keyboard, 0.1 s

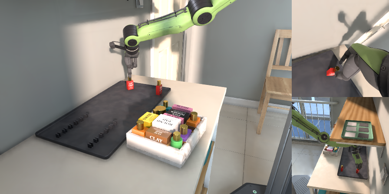R -83 324 994, 0 100 0, -8 0 100, 16, tips 15 25 124, 15 69 125, 6 43 74, -10 40 66. Base. Camera 1189, -1 41 91, 100 1 0

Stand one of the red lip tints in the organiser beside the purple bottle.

> f3 x6
